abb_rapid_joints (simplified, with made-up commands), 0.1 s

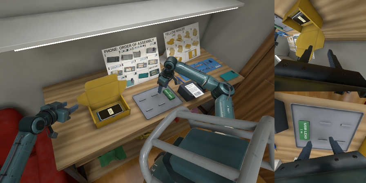R joints 95 51 -84 85 92 -98 15, 517 -302 106, 2 1 -100, -33 94 0, 58. L joints 87 68 -75 101 105 -48 -13, 565 243 196, 59 -59 -55, 69 73 -4, 52. Torso joints 251. Base. Camera 64 186 792, 55 -36 -75, -48 -87 6
T_ROB_R: MoveAbsJ [94.5,50.9,-84.3,85.5,92.0,-98.4,15.4], v10, fine, tool0;
T_ROB_R: g_MoveTo 58.3;
T_ROB_L: MoveAbsJ [87.1,67.6,-74.5,100.7,104.5,-47.6,-12.9], v10, fine, tool0;
T_ROB_L: g_MoveTo 51.7;
Set_torso [250.9];
Set_base [0.0,0.0,0.0];

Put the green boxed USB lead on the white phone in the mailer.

T_ROB_R: MoveAbsJ [93.8,55.6,-83.7,84.3,91.0,-98.7,17.9], v300, fine, tool0;
